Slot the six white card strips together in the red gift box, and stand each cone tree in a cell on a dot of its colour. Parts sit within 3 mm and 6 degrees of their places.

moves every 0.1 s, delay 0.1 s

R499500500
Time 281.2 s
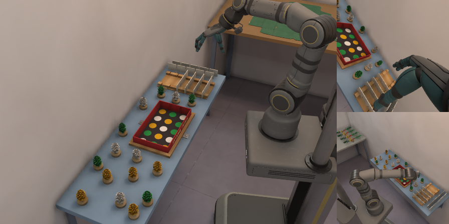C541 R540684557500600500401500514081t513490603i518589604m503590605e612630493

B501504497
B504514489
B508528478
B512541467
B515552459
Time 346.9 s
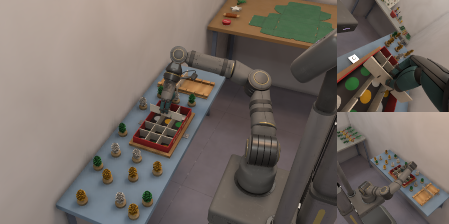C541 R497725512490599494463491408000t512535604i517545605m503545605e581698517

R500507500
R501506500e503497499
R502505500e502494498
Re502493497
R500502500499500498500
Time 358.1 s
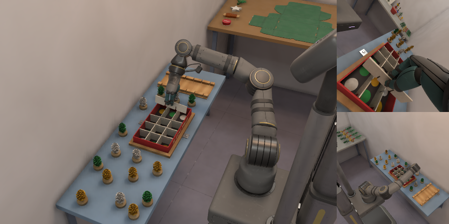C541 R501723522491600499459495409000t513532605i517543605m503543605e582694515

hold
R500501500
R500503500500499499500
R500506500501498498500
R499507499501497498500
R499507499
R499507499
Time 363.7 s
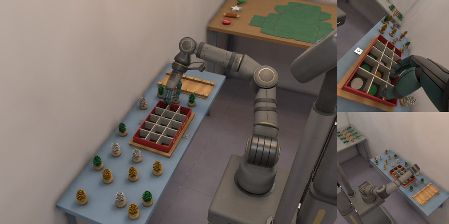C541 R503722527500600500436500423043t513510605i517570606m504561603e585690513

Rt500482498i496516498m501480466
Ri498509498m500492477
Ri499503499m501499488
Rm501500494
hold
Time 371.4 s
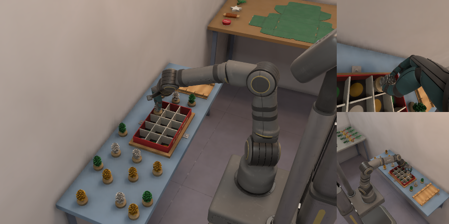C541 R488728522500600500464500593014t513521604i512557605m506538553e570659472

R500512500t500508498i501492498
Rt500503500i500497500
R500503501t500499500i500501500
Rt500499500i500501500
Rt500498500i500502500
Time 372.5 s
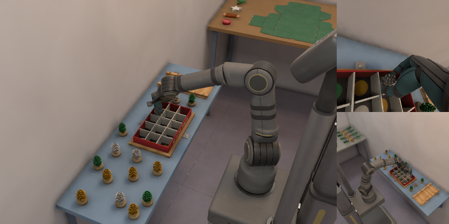C541 R488732522500600500464500593018t512518605i512560605m506537556e569659473

R505474508m500500505
R514471522m500501504
R526478538
R534486550
R537494554e508500507
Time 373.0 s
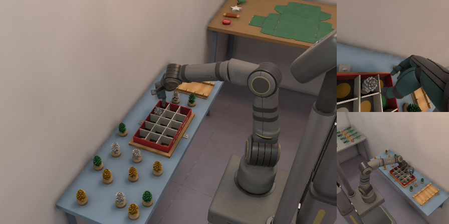C541 R494723532500600499464500593023t512515605i512563605m506537562e572658469

R536499552
R530504544
R522509533501501500500
R514510521
R507508511
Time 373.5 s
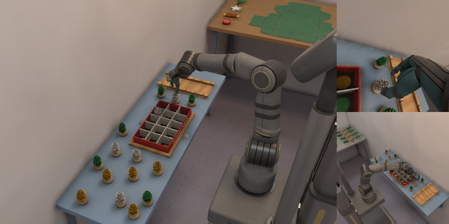C541 R506725549500600500464500593023t512515605i512564605m506537562e575659475

hold
hold
hold
R499509499
R499518499
R499522499
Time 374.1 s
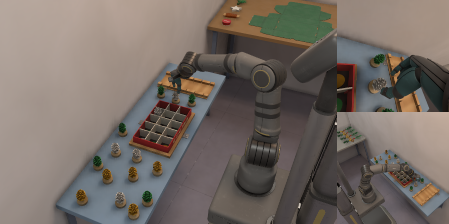C541 R507727550500600500464500593023t512515605i512564605m506537562e575659477

R500519499t501504500i501497500
R500513500t501506500i501495500
R500507500i500495500
Rt500505500i500495500
Rt500505500i500495500
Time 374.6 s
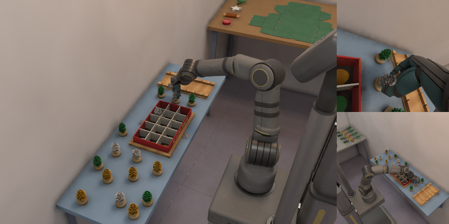C541 R507733550500600500465500594015t513520605i513559605m506537562e575660479

Rt500501500i500499500
Rt500504499i500495499m500500499
Rt500508498i501491498m500500497
Rt501511497i502489497
Rm500500497
Rt501512497i502488497m500500497
R500495500
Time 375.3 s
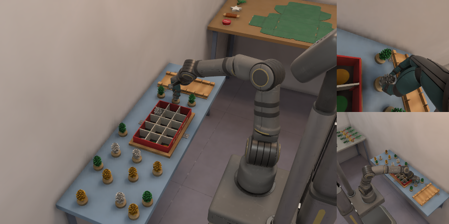C541 R507733550500600500465500593013t513522604i513557605m506537558e575660479

R500487500m500500497
R501475495i501489497
R504466487
R507467472499500500500m500500498
R512477458499500499500e469493416
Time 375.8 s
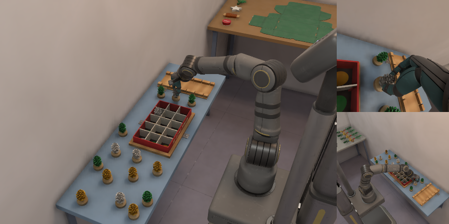C541 R507725547500600500465500593013t513522604i513557605m506537556e575657469

R513488450
R512493449m500501498
R512495455
R510500464
R507502476
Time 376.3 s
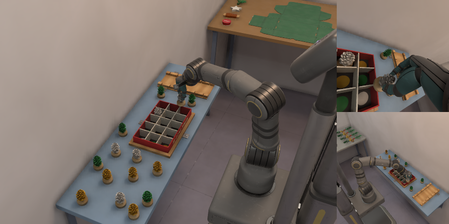C541 R513721528500600500464500593013t513522604i513557605m506538553e566660438

R504503487
hold
hold
hold
R500511501
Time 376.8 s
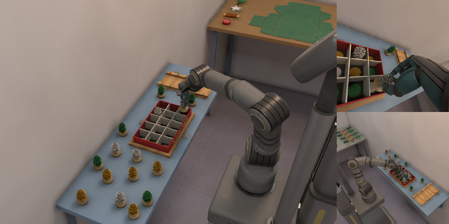C541 R514721523500600500464501593013t513522604i513557605m506538553e567661434

R499522502500499500500
R499529502
R500527502
R500520501
R500512500t502509498i501492498
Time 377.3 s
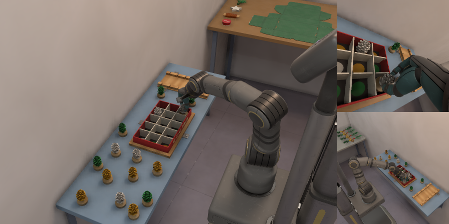C541 R514731523500600500464501593013t513522604i513557605m506538553e566660437

R500506501t500503499i500497499
Rt500499500i500501500
Ri500501500
Rt500498500i500502500
hold
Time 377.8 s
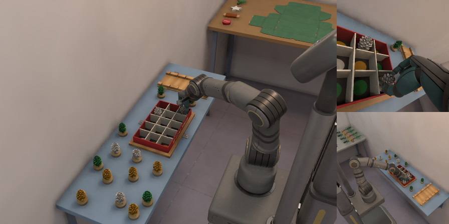C541 R514732523500600500464500593017t513519605i513560605m506538553e566660438

hold
Rt500499500m500500501
Rm500499505
R499495500
R499487500m499500505
R502477505t500496500i500504500m499500505
R506469513
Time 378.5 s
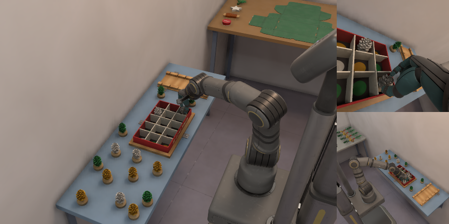C541 R514729523500600500464500593019t513518605i513561605m505537559e566660436

R511471527t500497500i500503500m500500502
R517479540m500500501
R520491547m500500501
R520501546e501494536
R516508537
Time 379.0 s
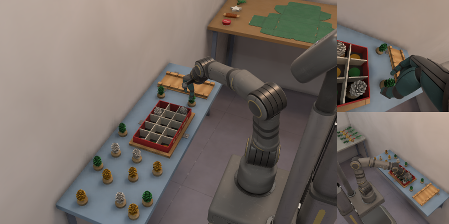C541 R520721538500600499464501593023t513515604i513564605m505537562e567657447

R512514526
R507513515501501501500
R503509507
R500504503
hold
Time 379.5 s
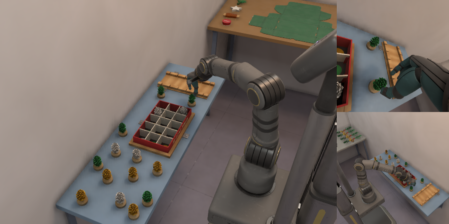C541 R524726545500600500465500593023t513515604i513564605m505537562e568657454

hold
hold
R500510500500492499500
R500519500500486499500
R500523500500486499500
R500520500500492500500t500503500i500497500
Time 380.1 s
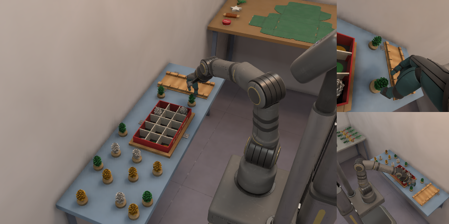C541 R524730545500600500454500589023t513515604i513564605m505537562e570657457

R500512500t500505500i500495500
R500507500t500505500
Rt500505500i500495500
Rt500504500i500495500
Rt500504500i500495500
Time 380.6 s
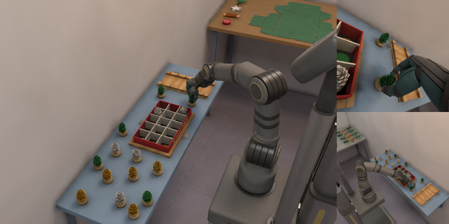C541 R524734545500600500452500588015t513520605i513558606m505537562e571657459

Rt500503499i500497499
Rt500507498i501493498m500500499
Rt501511497i502490497m500500497
hold
Ri501489498m500500497
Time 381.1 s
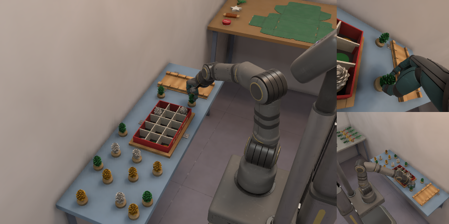C541 R524734545500600500452500588013t513522604i514557605m505537559e571657459

R499496500m500500497
R499488500
R499476499500501500500m500500497
R498466496500502500500
R495458489500503500500
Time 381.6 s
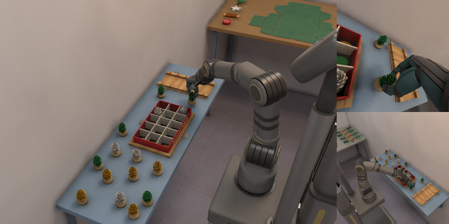C541 R524727545500600500453500588013t513521604i513557606m505537555e569657455

R490455478500503500500i501490497m500500498
R484461465500503500500
R479472454500504500500
R476486448499504500500
R475497446499504500500
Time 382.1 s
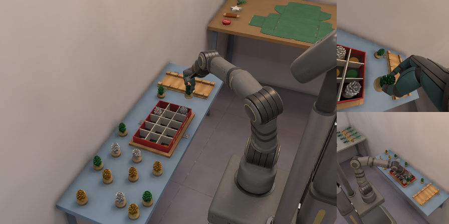C541 R517713530500600501458499591013t513521604i513557605m505537554e563661436

R477507450499503500500
R481515458500504500500e498517466
R486521469500504500500e499513476
R491522481499504500500e498509485
R496518491499503500500e497505493
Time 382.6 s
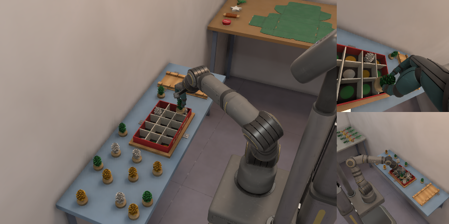C541 R510719513500600501463499593013t513521604i512557605m505537554e561668422

R499511498
R500505500
hold
hold
hold
R499511502
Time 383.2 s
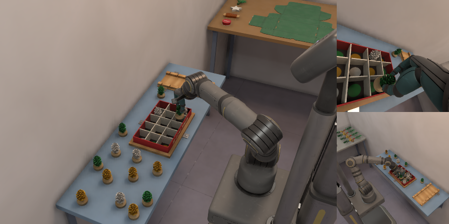C541 R509722512500600500464500593013t513521604i512557605m505537554e561668421

R498522502
R499529502
R499528501
R500520501
R500512501t500508498i501492498m500501499
